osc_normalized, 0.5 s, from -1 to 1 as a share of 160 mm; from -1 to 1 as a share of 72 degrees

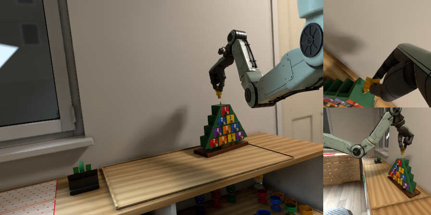R 256 -697 339, 0 1 -100, 61 -79 0, 0, tips 19 44 148, 22 67 150, 8 54 75, -13 51 67. Base. Camera 372 508 391, 16 -98 -10, -98 -15 -10

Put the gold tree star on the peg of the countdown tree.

[-0.039, -0.028, -0.051, 0.001, 0.000, 0.005, 1.00, 0.000, 0.000, 0.000, 0.000, 0.000, 0.000, 0.000, 0.000, 0.000, 0.000, 0.000, 0.000, 0.000, 0.000, 0.000]
